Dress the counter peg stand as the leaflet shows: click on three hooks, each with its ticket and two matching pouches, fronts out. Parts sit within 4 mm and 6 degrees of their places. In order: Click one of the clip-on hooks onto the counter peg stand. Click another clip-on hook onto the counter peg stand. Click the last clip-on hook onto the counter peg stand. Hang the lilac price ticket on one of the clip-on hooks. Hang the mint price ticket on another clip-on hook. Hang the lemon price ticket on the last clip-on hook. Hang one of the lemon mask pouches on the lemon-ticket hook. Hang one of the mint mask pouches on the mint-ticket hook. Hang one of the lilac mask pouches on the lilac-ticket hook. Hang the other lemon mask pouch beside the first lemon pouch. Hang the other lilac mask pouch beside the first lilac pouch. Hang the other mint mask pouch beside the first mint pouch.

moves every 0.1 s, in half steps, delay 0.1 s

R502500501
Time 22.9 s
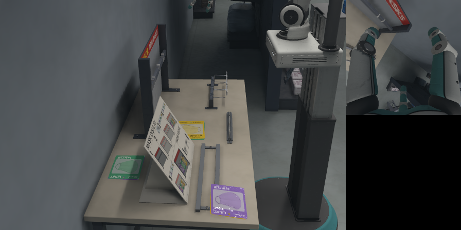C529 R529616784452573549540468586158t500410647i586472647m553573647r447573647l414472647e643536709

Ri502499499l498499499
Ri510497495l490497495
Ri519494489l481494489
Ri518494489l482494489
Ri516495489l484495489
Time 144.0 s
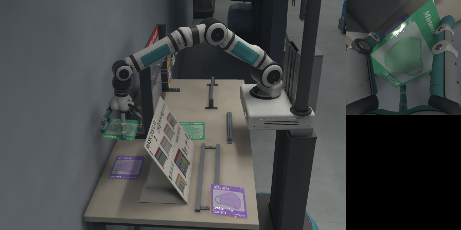C529 R437704615485599495401486509144t500420647i604467637m547565647r452565647l396466636e541619651

R504390501495500514500
R504392501496500512500
R503396502496500512500r501499500
R503406502496500509500
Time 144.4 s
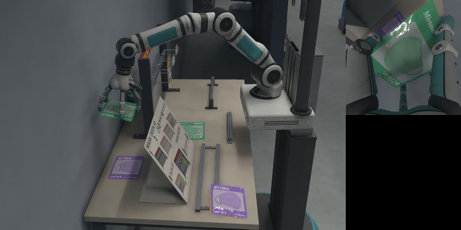C529 R437681615476597492403477509143t500420647i604467637m547565647r453564647l396466636e549611654

R503420502497500508500t500503500m499498500
R503438502498500506500
R503454502
R503474502499500502500
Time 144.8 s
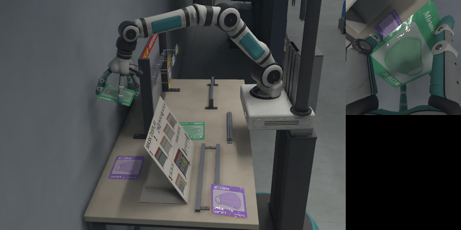C529 R438667615472595491404473510143t500421647i604467637m546564647r453564647l396466636e552609655

R500490503
Rm499497500r501498500
hold
hold
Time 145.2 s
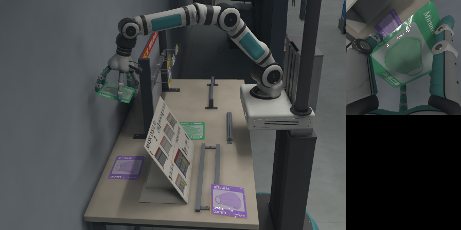C529 R437666615472595491404472510141t500421647i604467637m546564646r454563647l396466636e552609655

hold
hold
R505498503
Rt500504501m498497501
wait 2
B499501500
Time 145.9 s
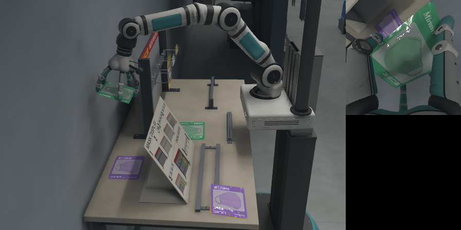C529 R438666615471595491404472510140t500422647i604467637m546563647r454563647l396466636e552608655

B494505500
B488510500
B482516500
B476521500
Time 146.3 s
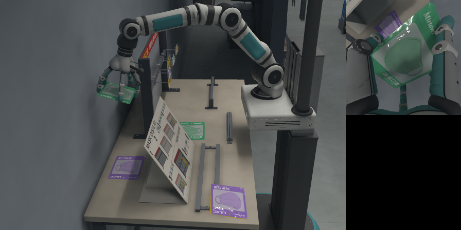C529 R442666611472595490404473510140t500422647i604467637m546563647r454563647l396466636e557608651

B471526500
B466529500
Rt500502500r502498501 B463532500
R503498502 B460535500
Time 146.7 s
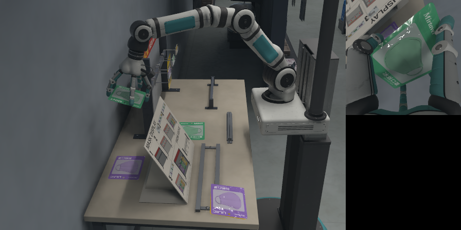C529 R454667600472595491404473510140t500423647i604467637m546563647r454563647l396466636e570608638

B458537500
Rr500499500 B456538501
B456538501
B457538500
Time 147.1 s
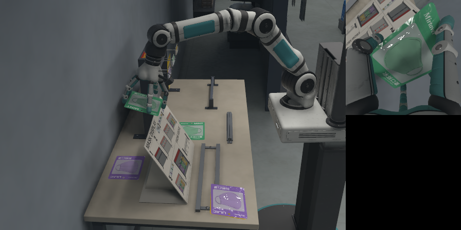C529 R472667583472595491404472510139t500422647i604467637m546563647r455562647l396466636e588608621

B459536500
B461534500
B465531500
B469527500
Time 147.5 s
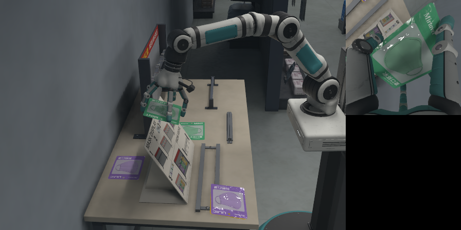C529 R490666565471595491404472510139t500423647i604467637m545563647r455562647l396466636e604608606

B474522500
B480518500
B486513500
B491507500
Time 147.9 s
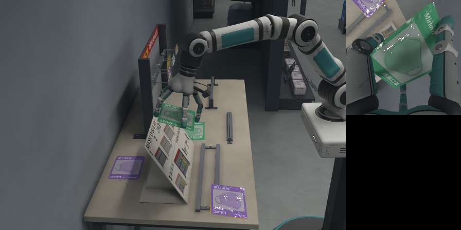C529 R499666557471595491404472510139t500423647i604467637m545563647r455562647l396466636e613608597

hold
hold
hold
hold
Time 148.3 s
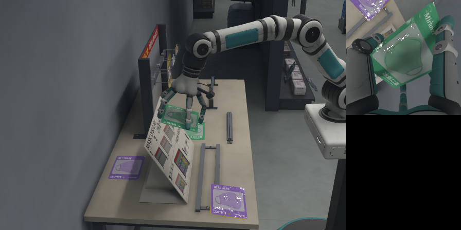C529 R500667557472595490404472510138t500423647i604467637m545563647r454562647l396466636e614608597

hold
hold
hold
hold
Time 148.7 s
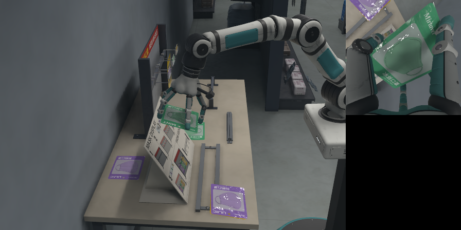C529 R500666556472595491404472510138t500423647i604467637m545563647r454562647l396466636e614608597

R510504524498502503500
R518512547494504505500
R528516571493508507500
R530522588490510510500
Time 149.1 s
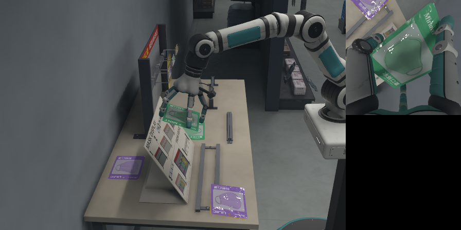C529 R504670567467594488406469515138t500423647i604467637m545563647r454562647l396466636e621603602

R532528597487512511500
R534530601486514512500
R534530603485514514500
R533528605485514514500
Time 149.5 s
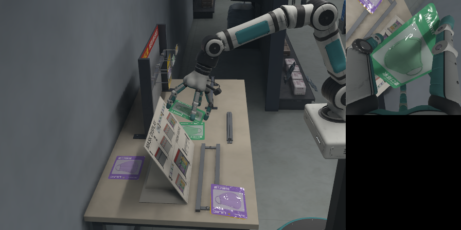C529 R509676586458589482411463526138t500423647i604467637m545563647r454562647l396466636e634596610

R531530604484516516500
R531530604484518516500
R530530605481518516500
R529530604481518516500
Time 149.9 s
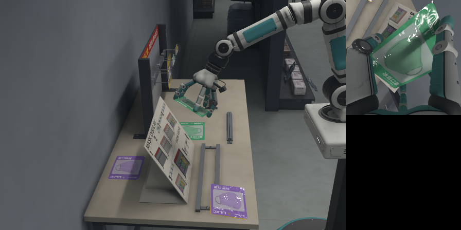C529 R516683611444579476421457545138t500423647i604467637m545563647r454562647l396466636e643593616

R529532604483518517500
R529530604482518519500
R527532606482520519500
R526532605480520518500
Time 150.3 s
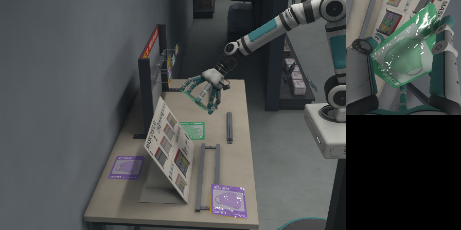C529 R521690633430567475435455561138t500423647i604467637m545563647r454562647l396466636e646593620

R523532602480520518500
R521530604480520520500
R521532604480520520500
R520532603480520520500
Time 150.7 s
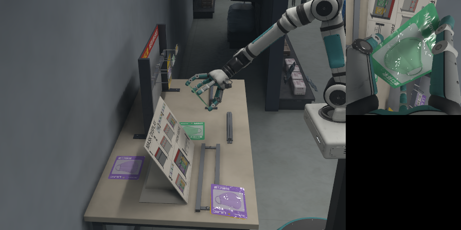C529 R524696653420554476449457575138t500423647i604467637m545563647r454562647l396466636e641595629

R517532603480520520500
R517532603479520519500
R514532604480520518500
R511530604482520519500
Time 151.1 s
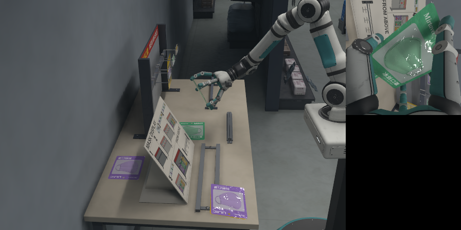C529 R527704679409537482468465588138t500423647i604467637m545563647r454562647l396466636e633601643

R508530602482520519500
R505532602482520519500
R503532603482518519500
R500532603482518519500
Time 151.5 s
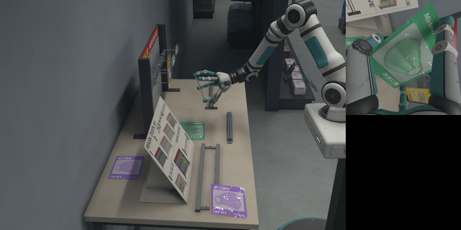C529 R528710702403522491485475596138t500423647i604467637m545563647r454562647l396466636e627612659

R494530601483518517500
R486528598484518516500
R477528597484518516500
R468528595484516516500
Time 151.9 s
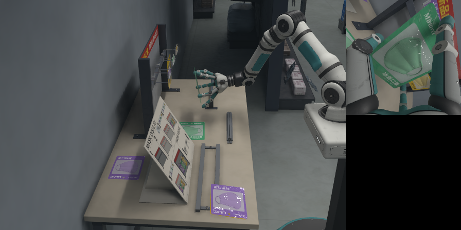C529 R524716721401512500498486599138t500423647i604467637m545563647r454562647l396466636e622627672

R454524588485514514500
R441520576486514512500
R433512555490512510500
R434506537491510509500
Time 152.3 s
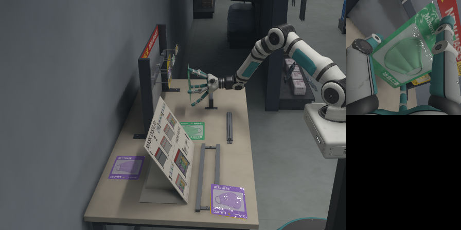C529 R512721739400503508508496600138t500423647i604467637m545563647r454562647l396466636e616643679

R444500519494508505500
R455498507496506502500
R476496500499504502500
R492496497
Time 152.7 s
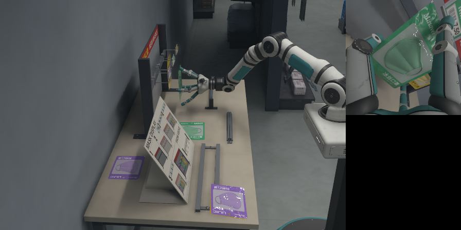C529 R503722742401500512512500599138t500423647i604467637m545563647r454562647l396466636e611650679

hold
hold
hold
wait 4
R502496494
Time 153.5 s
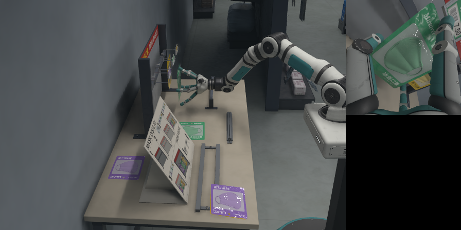C529 R503722742401500512512500599138t500423647i604467637m545563647r454562647l396466636e611649679

R500496493
hold
hold
hold
R490496500502500501500
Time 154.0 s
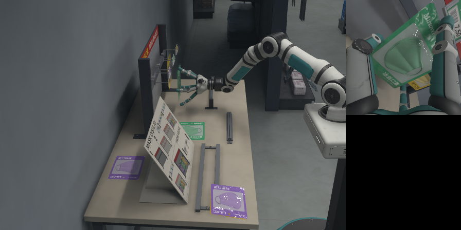C529 R502721741401500512512500599138t500423647i604467637m545563647r454562647l396466636e611649678

R474494501503500502500
R467496501
R470496501
R476498500
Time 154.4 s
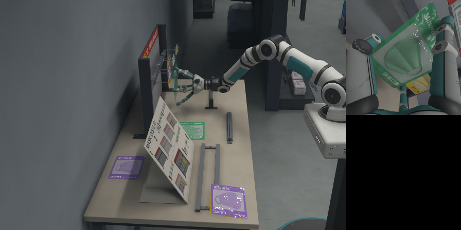C529 R495721742401499512512498599138t500423647i604467637m545563647r454562647l396466636e608653678

R480498500
R482500502
R480500500
R473500500
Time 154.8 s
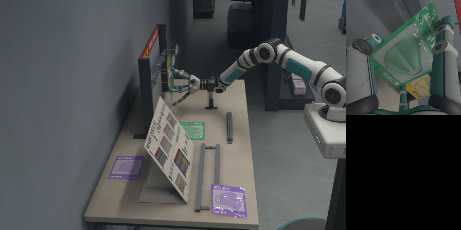C529 R491722743401499512512498599138t500423647i604467637m545563647r454562647l396466636e606657678

R467498501
R470500501
R477498501
R490498500
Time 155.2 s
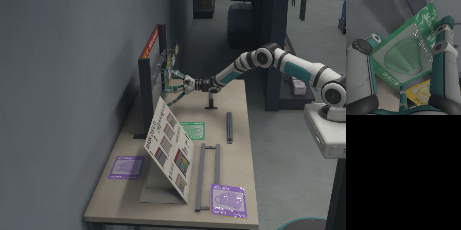C529 R484722744401499512512498599138t500423647i604467637m545563647r454562647l396466636e604662677

hold
hold
Ri504499497r501499500
Rt500501500i501500499m500499500
R501498498t500499500i499500500m500501500r500501500
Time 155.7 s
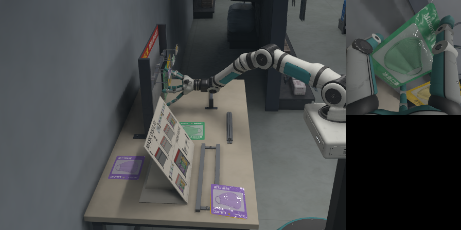C529 R484722744401499512512498599138t500423647i605466637m545563647r455562647l396466636e604662677

Ri499500501m501501500r499501500
Rt500499500m501501500r499502500
Rt500499500m501501500r498502500
Rt500497500i499500501m502502500r498503500
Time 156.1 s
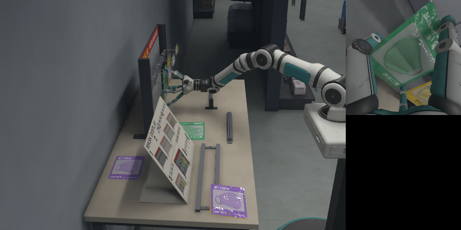C529 R484722744401499512512498599142t500421647i604466637m546564647r454564647l396466636e604663677

Rt500492500i502499498m504505500r496505500l497499498
Rt500490500i506498495m506507500r494507500l495498496
Ri505498496m505506500r495506500l494498495
Ri504499497l495498496
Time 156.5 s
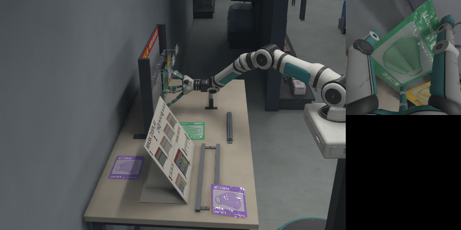C529 R484722744401499512512498599158t500411647i606466635m552571647r448571647l392465633e604663677

Ri504499496l496499497
Ri504499496
hold
R505496496
R521496495
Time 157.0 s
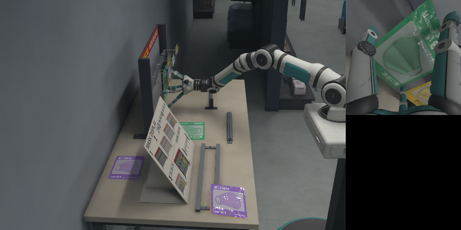C529 R484722744401499512512498599158t500410647i608465633m553573647r447573647l387464629e604662677

R539496494
R560496492
R571498490
R574498489
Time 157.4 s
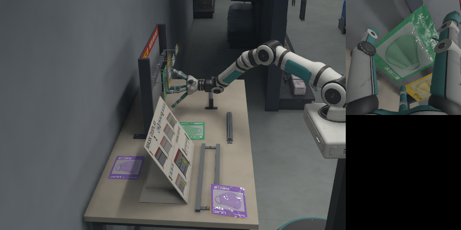C529 R496722742401499512513498599158t500410647i608465633m553573647r447572647l387464629e608654678

R569498490
R542498493
R515498496
hold
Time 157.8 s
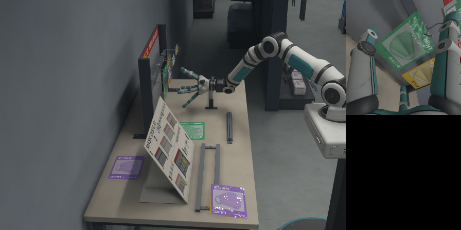C529 R505722741401499512512498599158t500410647i608465633m553573647r447572647l387464629e612649679

hold
hold
R526496494497500498500
R551494487490500493500
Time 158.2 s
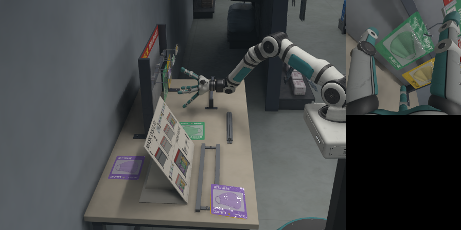C529 R505722741401499512512499599158t500410647i608465633m553573647r447572647l387464629e612648679

R570490474487498488500
R582488461482496484500
R587486444480496483500
R585484433480494483500
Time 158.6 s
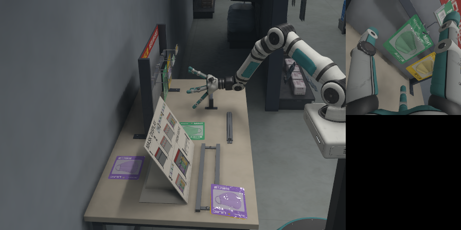C529 R523721733401512510511511599158t500410647i608465633m553573647r447572647l387464629e621633676

R578482423480490483500
R571482418481488482500
R566482412481486482500
R561480408483486483500
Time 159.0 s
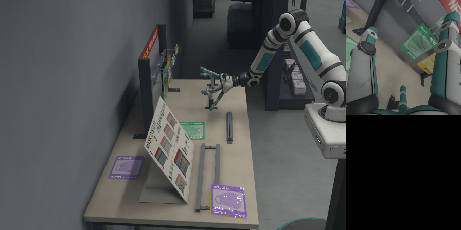C529 R537718718403523502507522597158t500410647i608465633m553573647r447572647l387464629e630617668

R555482406484484484500
R552482404484482484500
R548482402486482482500
R545482399488480482500
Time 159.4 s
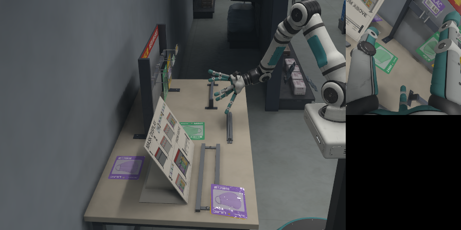C529 R549715698407534488500533594158t500410647i608465633m553573647r447572647l387464629e638606657

R539482398490478480500
R536482398491476481500
R535484397494476481500
R533486398497474480500
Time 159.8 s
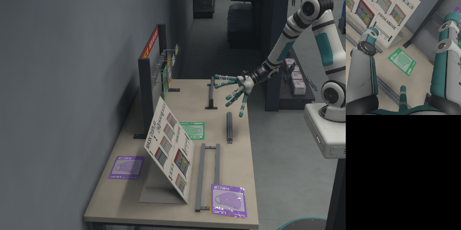C529 R559712673417547470490540591158t500410647i608465633m553573647r447572647l387464629e644598644

R532486397500472480500
R529486395501470478500
R526486395504468481500
R525488397507466480500
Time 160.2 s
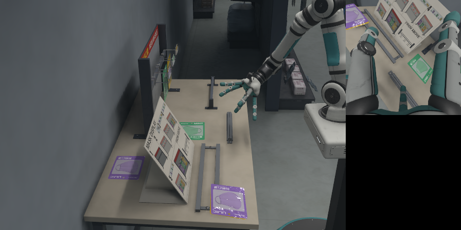C529 R565710653430557457479542589158t500410647i608465633m553573647r447572647l387464629e650593630

R524490401508466481500
R520492406509466484500
R518492410510466485500
R516494413512466487500
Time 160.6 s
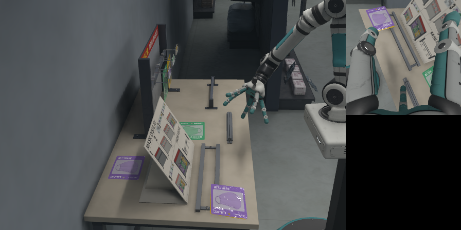C529 R570708631450568447463539584158t500410647i608465633m553573647r447572647l387464629e657591620

R515496417513464489500
R514496419514464491500
R513496421514466491500
R512498422513466492500
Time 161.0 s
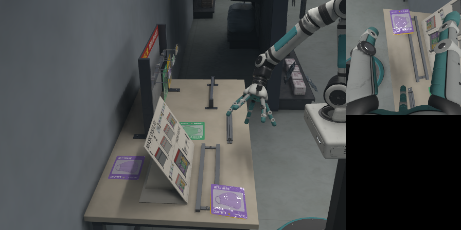C529 R574708613470578445446534577158t500410647i608465633m553573647r447572647l387464629e661591616

R512500425513466495500
R512502425513466495500
R512504425513466495500
R509506425513464495500
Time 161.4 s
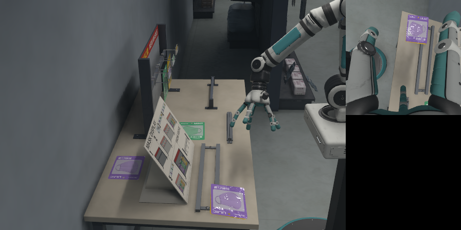C529 R577709596488585449429529564158t500410647i608465633m553573647r447572647l387464629e662591615

R510508424513466495500
R510510424515466496500
R510514424514466498500
R510516421514466498500
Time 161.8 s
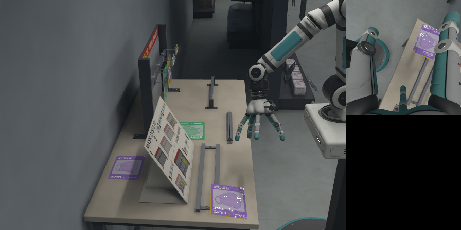C529 R579711579503591458415525547158t500410647i608465633m553573647r447572647l387464629e656591613

R509522418514466498500
R511528417516466499500
R509538415517468497500
R509548415517470497500
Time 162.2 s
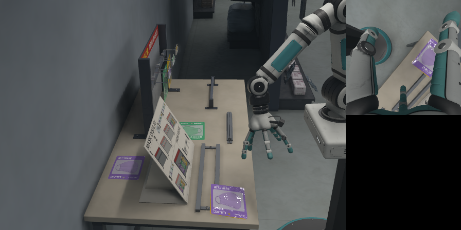C529 R582718559515595474405522524158t500410647i608465633m553573647r447572647l387464629e644593606

R509562423518472496500
R508574434520476497500
R504576454517482497500
R503572472513488495500
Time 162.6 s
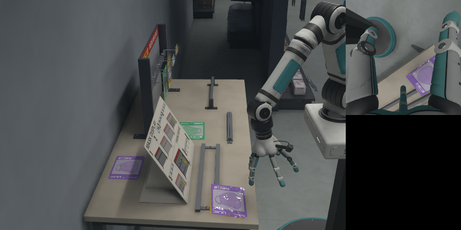C529 R583732546521597490403522511158t500410647i608465633m553573647r447572647l387464629e630601591

R503558490510494497500
R503542500506496499500
R503520502503498500500
R502506501
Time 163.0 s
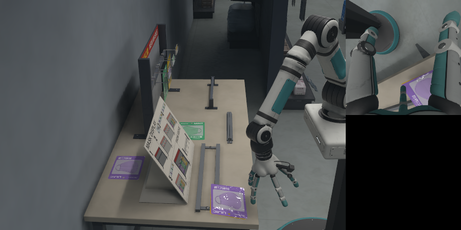C529 R583744543524597499403524508158t500410647i608465633m553573647r447572647l387464629e623607584

hold
hold
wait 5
R502498504
hold
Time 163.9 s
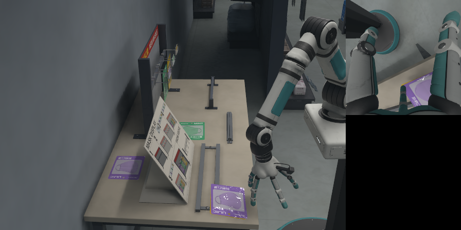C529 R583744543524597498403524508158t500410647i608465633m553573647r447572647l387464629e623607584

R502498504
hold
hold
R500516503
R498532503498502499500
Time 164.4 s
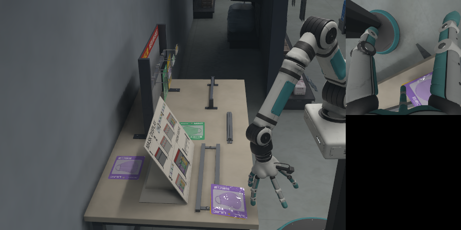C529 R583744544524597498403524508158t500410647i608465633m553573647r447572647l387464629e623607584

R498538503
R499536502500500500500
R500530503
R502522501
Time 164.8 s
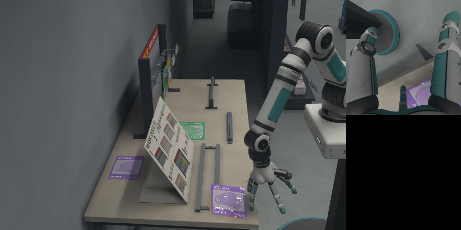C529 R582753544524597498403525508158t500410647i608465633m553573647r447572647l387464629e618611581

hold
R500502503
R488500503
R472500505
